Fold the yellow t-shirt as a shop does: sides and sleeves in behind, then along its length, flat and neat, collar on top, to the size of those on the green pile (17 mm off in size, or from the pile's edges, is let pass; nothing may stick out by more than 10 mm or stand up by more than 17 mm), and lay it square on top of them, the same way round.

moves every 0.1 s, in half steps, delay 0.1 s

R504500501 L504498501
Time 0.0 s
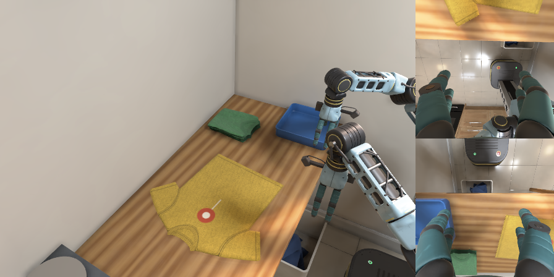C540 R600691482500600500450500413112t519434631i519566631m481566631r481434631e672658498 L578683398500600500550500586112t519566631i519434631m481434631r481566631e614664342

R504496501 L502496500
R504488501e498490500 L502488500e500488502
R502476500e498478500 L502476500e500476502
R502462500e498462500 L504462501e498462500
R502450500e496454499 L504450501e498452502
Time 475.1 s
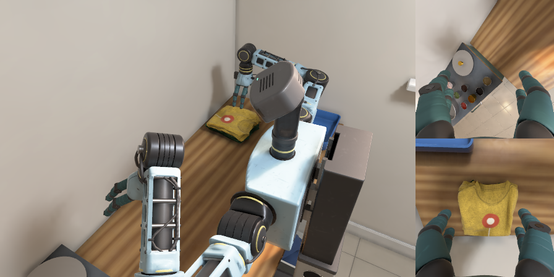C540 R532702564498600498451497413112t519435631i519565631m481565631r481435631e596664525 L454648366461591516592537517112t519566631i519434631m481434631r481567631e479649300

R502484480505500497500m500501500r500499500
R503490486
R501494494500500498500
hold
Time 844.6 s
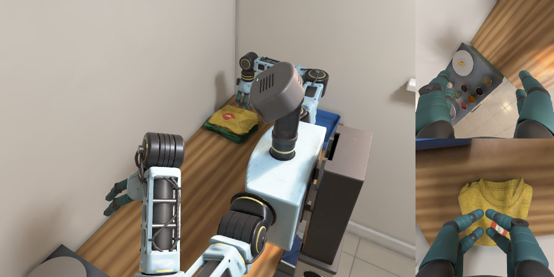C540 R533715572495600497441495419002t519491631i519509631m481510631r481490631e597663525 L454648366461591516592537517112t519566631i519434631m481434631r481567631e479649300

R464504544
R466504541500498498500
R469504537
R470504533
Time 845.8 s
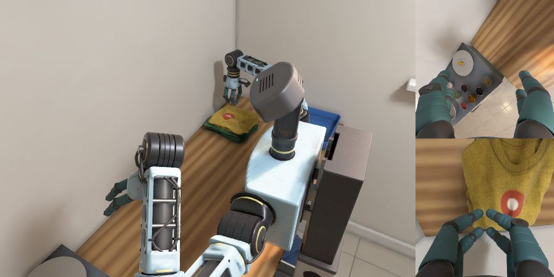C540 R520720587497600496443495418003t519490631i519510631m481510631r481490631e572668532 L454648366461591516592537517112t519566631i519434631m481434631r481567631e479649300

R490518508
R491518506
R493518505
R493516503
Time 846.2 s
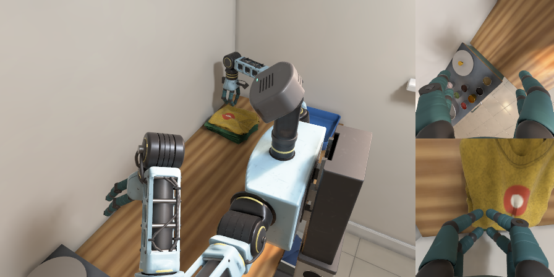C540 R518723589497600496443495418003t519490631i519510631m481510631r481490631e568669532 L454648366461591516592537517112t519566631i519434631m481434631r481567631e479649300

R498510502
hold
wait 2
R500500498
R500502498
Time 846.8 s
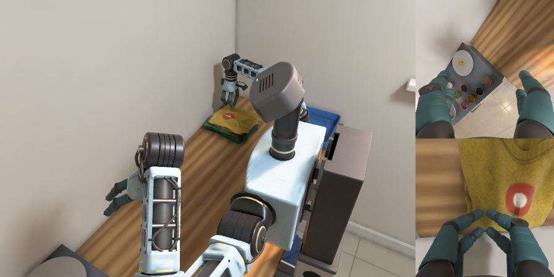C540 R517725590497600496443495418003t519490631i519510631m481510631r481490631e567670532 L454648366461591516592537517112t519566631i519434631m481434631r481567631e479649300

R500506498
R501508496
R499508496
R499508496
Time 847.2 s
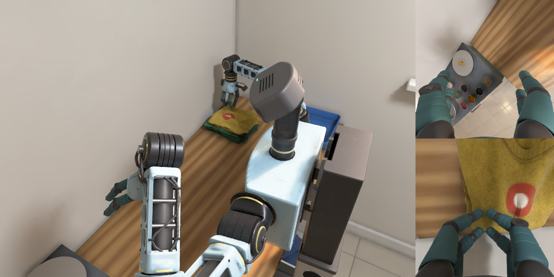C540 R517726590497600496443495418003t519490631i519510631m481510631r481490631e567670532 L454648366461591516592537517112t519566631i519434631m481434631r481567631e479649300

R501508496
R501508496
R501508496
R501508496
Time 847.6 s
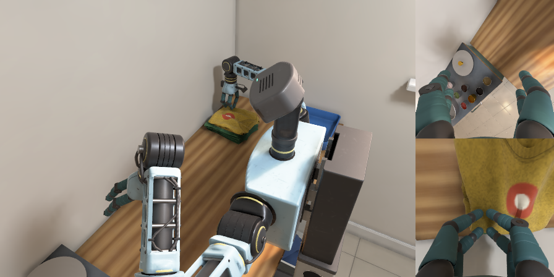C540 R517728589497600496443495418003t519490631i519510631m481510631r481490631e567671532 L454648366461591516592537517112t519566631i519434631m481434631r481567631e479649300

R499508496
R501508496
R499508496
R501508496
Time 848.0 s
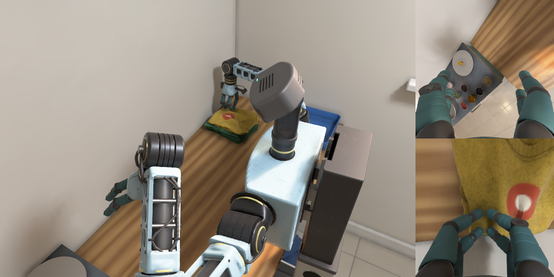C540 R517730589497600496443495418003t519490631i519510631m481510631r481490631e567671532 L454648366461591516592537517112t519566631i519434631m481434631r481567631e479649300

R501506496
R500506498
R500504498
R500504498
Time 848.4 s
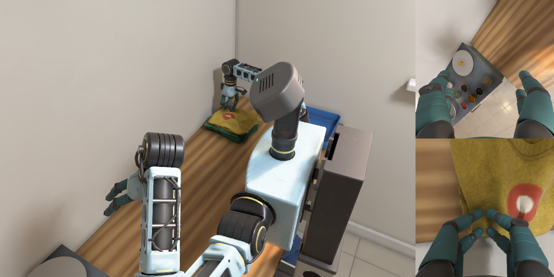C540 R517731589497600496443495418003t519490631i519510631m481510631r481490631e567671532 L454648366461591516592537517112t519566631i519434631m481434631r481567631e479649300

R501504496
R501504496
R500504498t500499500
hold
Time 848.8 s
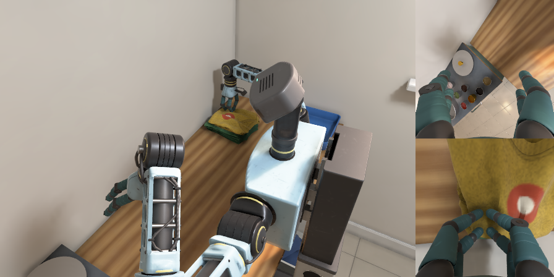C540 R516732588497600496443495418003t519490631i519510631m481510631r481490631e567672532 L454648366461591516592537517112t519566631i519434631m481434631r481567631e479649300

R500502498
hold
Ri500501500
Rt500500501
hold
R500500500
R498500502i500501500
R496500501
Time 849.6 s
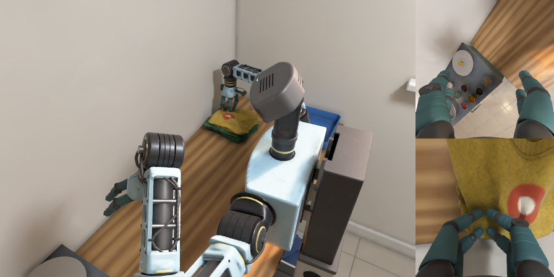C540 R516732588497600496443495418004t519490632i519510631m481510631r481490631e567672532 L454648366461591516592537517112t519566631i519434631m481434631r481567631e479649300

R495500503500500500500
R495500503
R493500505
hold
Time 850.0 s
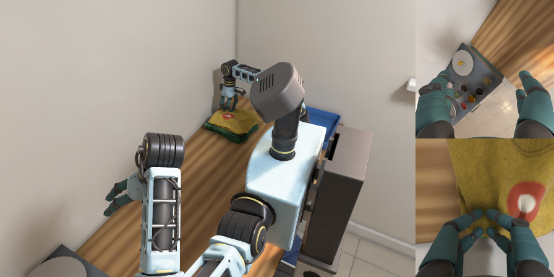C540 R515732589497600496443495418004t519490631i519510631m481510631r481490631e565672532 L454648366461591516592537517112t519566631i519434631m481434631r481567631e479649300

hold
Rt500500499
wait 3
R500492498
R500484498t499499501
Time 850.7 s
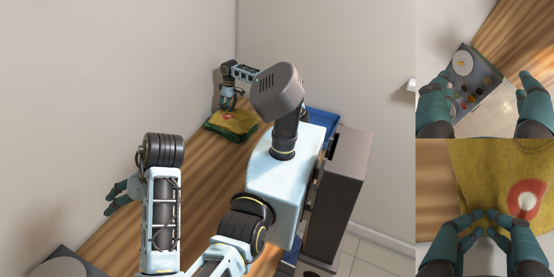C540 R515732590497600496443495418004t519490630i519510631m481510631r481490631e564672532 L454648366461591516592537517112t519566631i519434631m481434631r481567631e479649300

R500478498
R502474498
R502474498
R502474498t501501500
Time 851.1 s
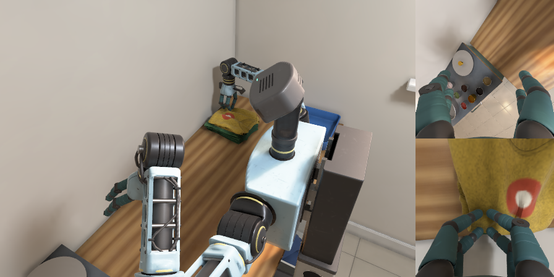C540 R515729590497600496443495418005t518489631i519511631m481510631r481490631e564671532 L454648366461591516592537517112t519566631i519434631m481434631r481567631e479649300

R500476498
R500478498t501495500i500505500m500506500r500494500
R500480498t500482500i500517500m500518500r500482500
R502484498t500471500i500529500m500529500r500471500
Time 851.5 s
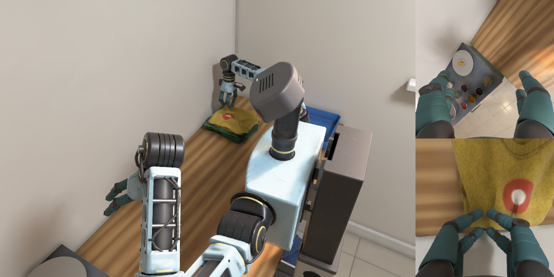C540 R515725590497600496443495418006t519489631i519511631m481511631r481489631e564670532 L454648366461591516592537517112t519566631i519434631m481434631r481567631e479649300

R502490498495500503500t500470500i500530500m500530500r500470500
R504494499491498504500t500480499
R507496497488498508500r500488499
R511496498488498508500
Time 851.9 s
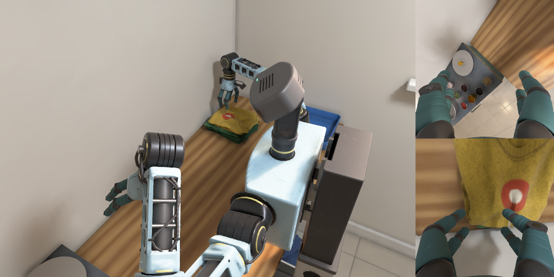C540 R515723590496600494443493418066t519458632i519540632m481540632r481460632e564670532 L454648366461591516592537517112t519566631i519434631m481434631r481567631e479649300

R515496497486500510500
R517496497486498510500
R517496495486498510500i500501500
R519496495486498510500
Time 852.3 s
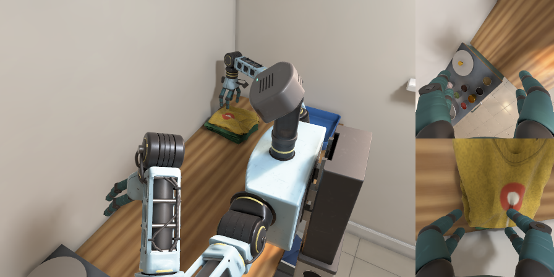C540 R517723589490599486444483419074t519454631i519545631m481545631r481455631e563670532 L454648366461591516592537517112t519566631i519434631m481434631r481567631e479649300

R519496493486498510500
R519498493486498508500
R519498495486498508500
R519498497486500508500
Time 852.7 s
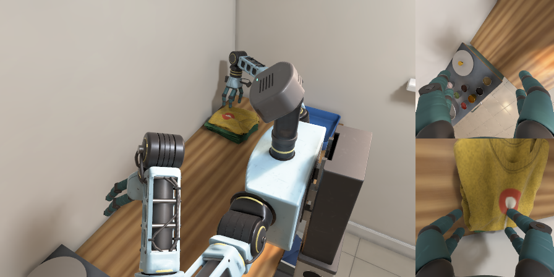C540 R520723588485596478447473420074t519454631i519545631m481545631r481455631e562670532 L454648366461591516592537517112t519566631i519434631m481434631r481567631e479649300

R514498499488500508500
R513498496488498508500
R507496493
R505496493495498503500
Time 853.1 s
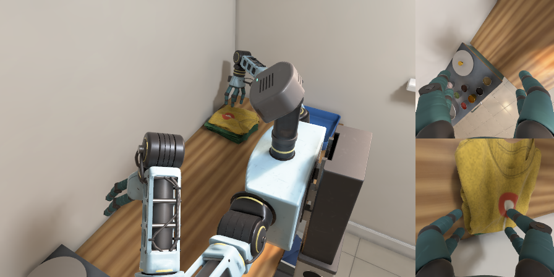C540 R522723588481594471448465422074t519454631i519545631m481545631r481455631e555669531 L454648366461591516592537517112t519566631i519434631m481434631r481567631e479649300

R503500494
R503504494
R501510496
R501514496
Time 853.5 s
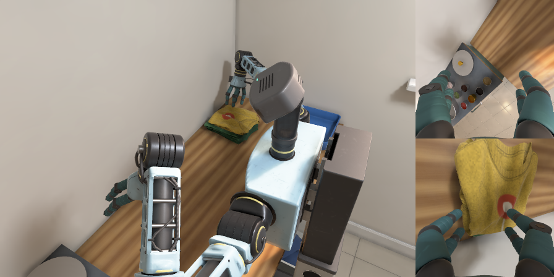C540 R523723588479593468450462422074t519454631i519545631m481545631r481455631e553669531 L454648366461591516592537517112t519566631i519434631m481434631r481567631e479649300

R499516494
R499516494
R499516494
R501514494
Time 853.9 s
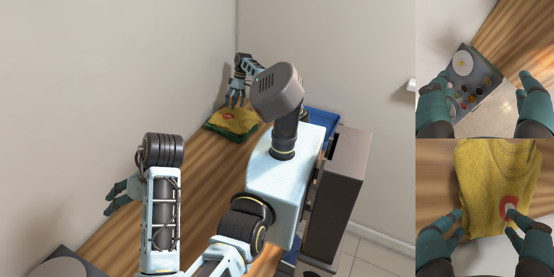C540 R522726587480593468450462422074t519454631i519545631m481545631r481455631e555671531 L454648366461591516592536517112t519566631i519434631m481434631r481567631e479649300

R501510496
hold
hold
hold
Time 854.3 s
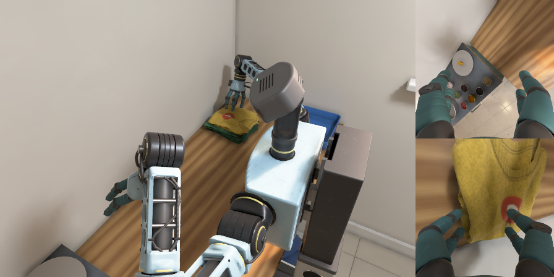C540 R522728587480593468450462422074t519454631i519545631m481545631r481455631e556672531 L454648366461591516592537517112t519566631i519434631m481434631r481567631e479649300

R501498496
R499502496
R497506493
R496510491
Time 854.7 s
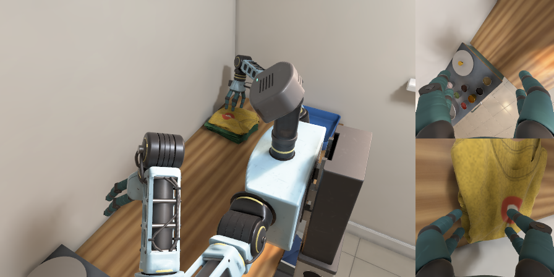C540 R522728587480593468450462422074t519454631i519545631m481545631r481455631e556672531 L454648366461591516592537517112t519566631i519434631m481434631r481567631e479649300

R494510491
R496508491
R496506491
R496502489
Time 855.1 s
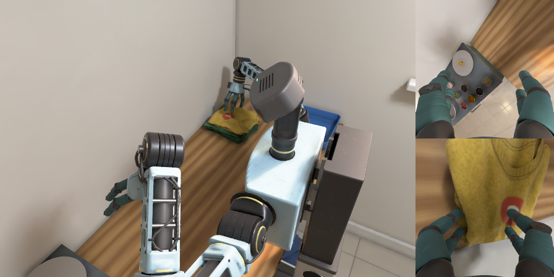C540 R521730586480593468450462422074t519454631i519545631m481545631r481455631e558673531 L454648366461591516592537517112t519566631i519434631m481434631r481567631e479649300

R496502487
R496500489
R496500489
R494498489
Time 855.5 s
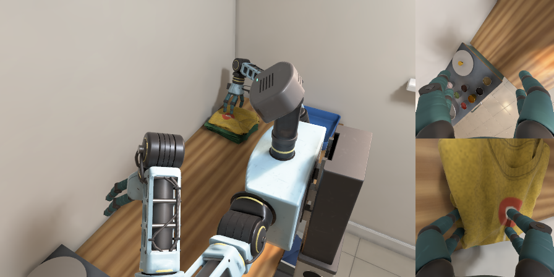C540 R520731584480593468450463422075t519454631i519545631m481545631r481454631e562674531 L454648366461591516592537517112t519566631i519434631m481434631r481567631e479649300

R494498489
R494498487
R496500487
hold
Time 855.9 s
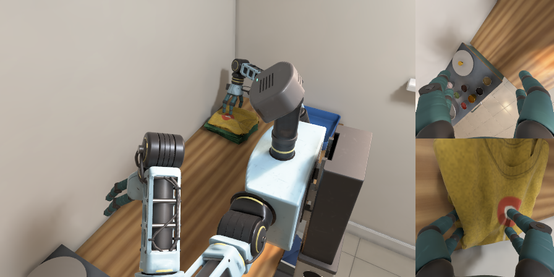C540 R519730583480593469450463422075t519454631i519545631m481545631r481454631e564674532 L454648366461591516592537517112t519566631i519434631m481434631r481567631e479649300

R499498494t500501501
hold
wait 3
R500498498t500503500i500494500m500495500r500507500
R502496500t500508500i500487500m500488500r500514500
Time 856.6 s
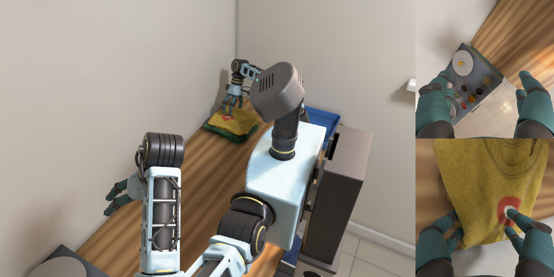C540 R519730582480593469450463422075t519454632i519545631m481545631r481454631e565674532 L454648366461591516592537517112t519566631i519434631m481434631r481567631e479649300

R500496502t500512500i500481499m500481499r500520499
R498496502t500510499i500486499m500486499r500514499
R496498501t500508499i500491499m500490499r500510499
R496498501t500507499i500494499m500494499r500506499
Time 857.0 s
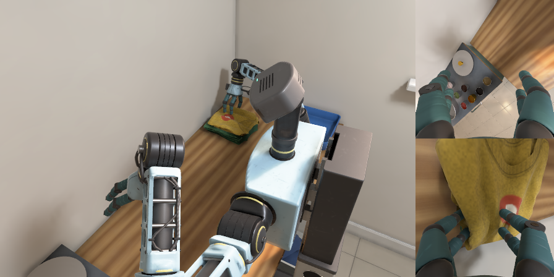C540 R518730582480593468450462422050t519464631i519530631m481530631r481470631e564674532 L454648366461591516592537517112t519566631i519434631m481434631r481567631e479649300

R495498503t500506500i500497500r500504500
R493498503m500498500
Rt500503500i500499500
hold
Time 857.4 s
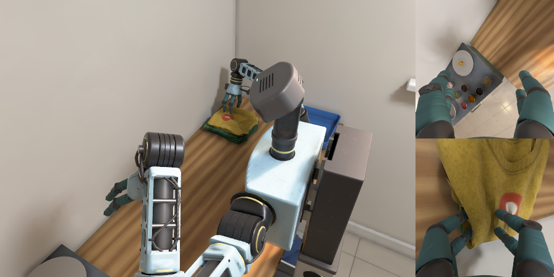C540 R517730583480593468450462422038t519471631i519525630m481525630r481475630e561674531 L454648366461591516592537517112t519566631i519434631m481434631r481567631e479649300

hold
hold
hold
hold
R500498498
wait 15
R500498500
R498498502
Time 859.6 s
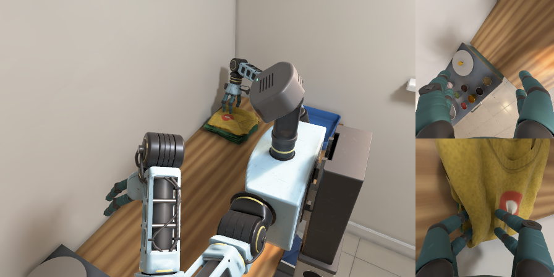C540 R517730583480593468450462422037t519472631i519525630m481525630r481476630e560674531 L454648366461591516592537517112t519566631i519434631m481434631r481567631e479649300

R496498501
R493498503
R493498503
R495498503
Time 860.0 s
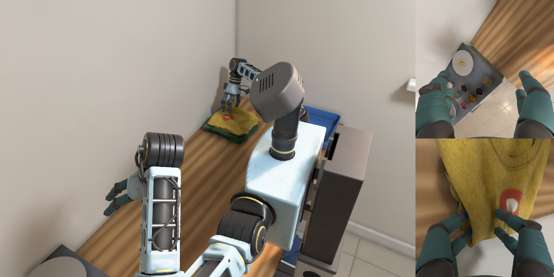C540 R516730584479593468450462422036t519472631i519525630m481525630r481476630e557674531 L454648366461591516592537517112t519566631i519434631m481434631r481567631e479649300

R496498501
hold
hold
hold
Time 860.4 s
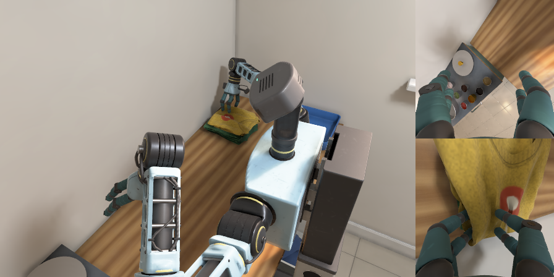C540 R515730585480593468450462422036t519472631i519525630m481525630r481476630e553673531 L454648366461591516592537517112t519566631i519434631m481434631r481567631e479649300

hold
R500498498
hold
hold
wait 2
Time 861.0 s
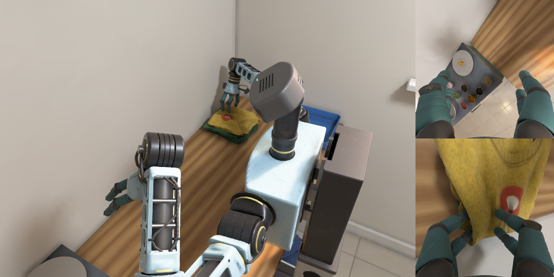C540 R515730585480593468450462422036t519472631i519525630m481525630r481476630e553673530 L454648366461591516592537517112t519566631i519434631m481434631r481567631e479649300

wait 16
R500498498
R500498500
R500498498498500502500e463494493
Re470496495
R501496496
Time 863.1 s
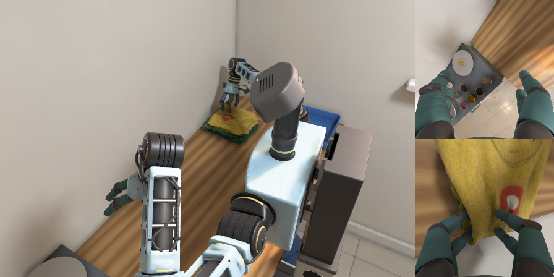C540 R515730585479592468450461423036t519472631i519525630m481525630r481476630e550672530 L454648366461591516592537517112t519566631i519434631m481434631r481567631e479649300

hold
hold
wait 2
R500500498
R498500500504500501500e525508507
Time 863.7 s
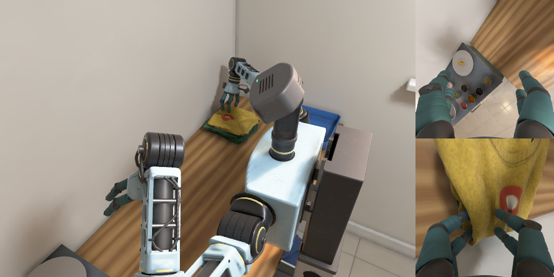C540 R515730585479592467450461423036t519472631i519525630m481525630r481476630e548672530 L454648366461591516592537517112t519566631i519434631m481434631r481567631e479649300

R498500500506500501500e551510509
R498500500508502501500
R498500498508502503500
R496500499509500504500
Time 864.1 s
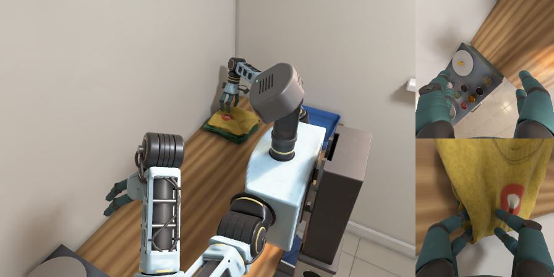C540 R514730585479593471450464422036t519472631i519525630m481525630r481476630e554673531 L454648366461591516592536517112t519566631i519434631m481434631r481567631e479649300

R496500499509500504500
R496500501509500504500
R496500501509500506500i500500501r500499501
R496500499507500505500
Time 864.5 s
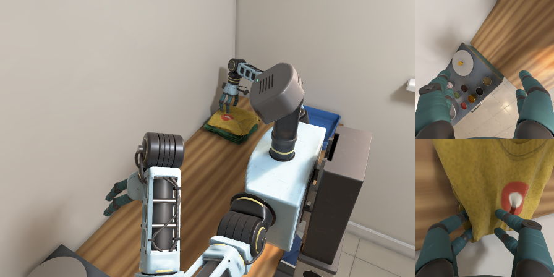C540 R513730586477594476450467420036t519472631i519525630m481525630r481476630e561674532 L454648366461591516592536517112t519566631i519434631m481434631r481567631e479649300

R496498499508500503500
hold
Rr500501500
hold
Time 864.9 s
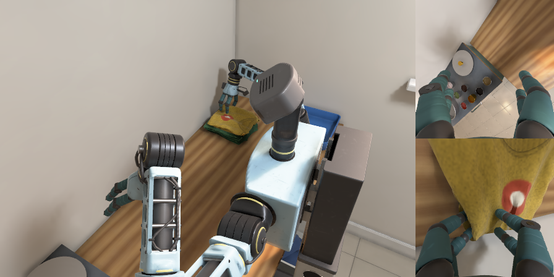C540 R513731586475595479451469419037t519472631i519525631m481525630r481475631e565674532 L454648366461591516592537517112t519566631i519434631m481434631r481567631e479649300

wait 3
R500500502502500500500
R499500504504500501500
R497498506506500501500
R497498506506500501500
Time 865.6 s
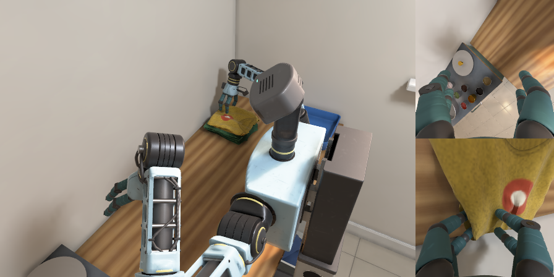C540 R512731587475595480451470418036t519472631i519525631m481525630r481475631e565674532 L454648366461591516592537517112t519566631i519434631m481434631r481567631e479649300

hold
hold
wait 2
Rt500497501i500503500m500503501r500497500
R502498498t500484503i500517503m500517504r500483503
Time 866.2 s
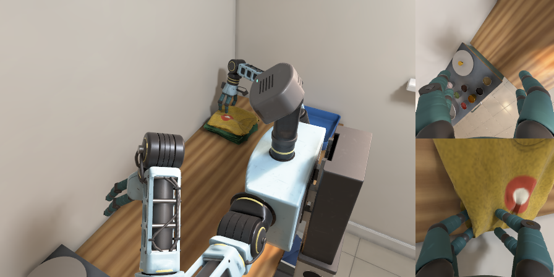C540 R512731588475595482451472418036t519472631i519525631m481525630r481475631e565674532 L454648366461591516592537517112t519566631i519434631m481434631r481567631e479649300

Rt500471502i500533501m500533502r500467501
Rt500469499i500536499m500536499r500464499
Rt500478497i500526497m500526497
Rt500489498
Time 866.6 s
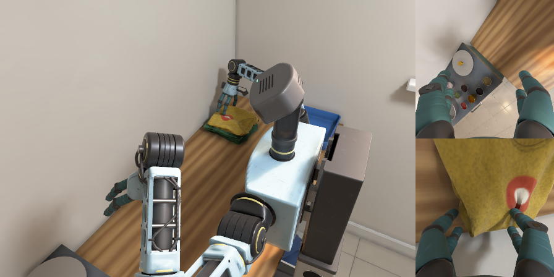C540 R512731588475595482451472418096t519443633i519555633m481555633r481445633e565674532 L454648366461591516592537517112t519566631i519434631m481434631r481567631e479649300

hold
hold
R500496498r500499500
hold
R503494496
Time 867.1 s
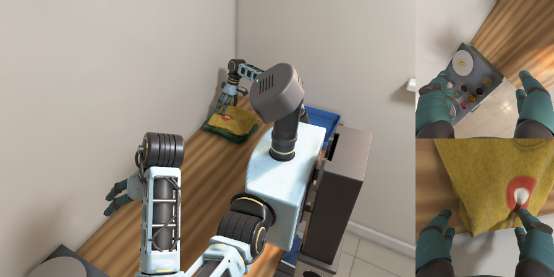C540 R512730588475595482451472418112t519436631i519564631m481564631r481436631e565674532 L454648366461591516592537517112t519566631i519434631m481434631r481567631e479649300

R503494496
R505494497
R503494496
R503494496
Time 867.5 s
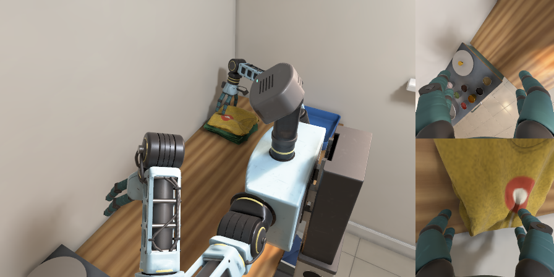C540 R512730588475595482451472418112t519436631i519564631m481564631r481436631e566674532 L454648366461591516592537517112t519566631i519434631m481434631r481567631e479649300

R502494498
R502494498
R502494498
R503494496
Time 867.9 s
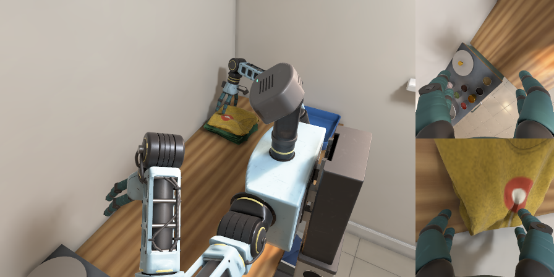C540 R512729587475595482451472418112t519436631i519564631m481564631r481436631e566674532 L454648366461591516592537517112t519566631i519434631m481434631r481567631e479649300

R503494496
R503494496
R503494496
hold
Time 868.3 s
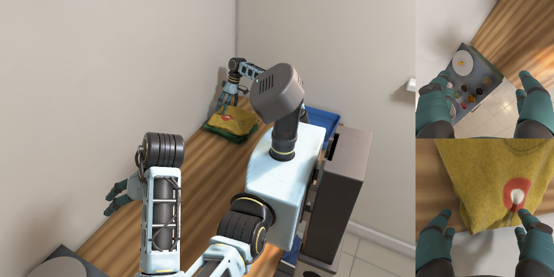C540 R513728587475595482451472418112t519436631i519564631m481564631r481436631e567673532 L454648366461591516592537517112t519566631i519434631m481434631r481567631e479649300

R502496498
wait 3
R500492498
R503486496
R503480496
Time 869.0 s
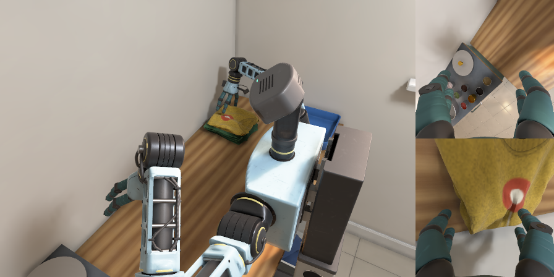C540 R513728587475595482451472418112t519436631i519564631m481564631r481436631e567673532 L454648366461591516592537517112t519566631i519434631m481434631r481567631e479649300

R503476496
R503474496
R503472496
R505470497
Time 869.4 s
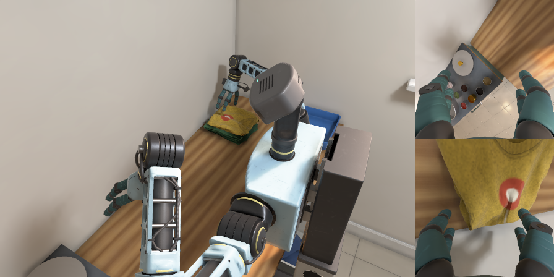C540 R513724587475595482451472417112t519436631i519564631m481564631r481436631e568672532 L454648366461591516592537517112t519566631i519434631m481434631r481567631e479649300

R505468497t500494498i500506498m500506498r500494498
R505468495502500498500i500507498m500507498
R505468493505502497500t500495498i500506498m500506498
R508468487507502493500
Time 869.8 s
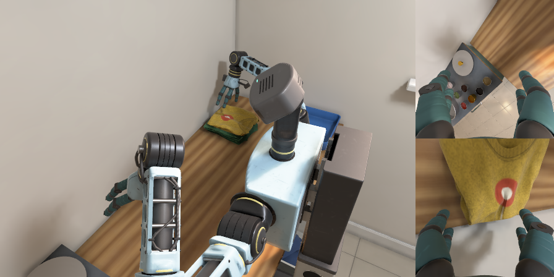C540 R514719587475595483451472417112t519432630i519567630m481568630r481432630e569671532 L454648366461591516592537517112t519566631i519434631m481434631r481567631e479649300

R511468482508502489500t500499499
R517468475508500487500
R518468467510500488500
R522470459510500488500
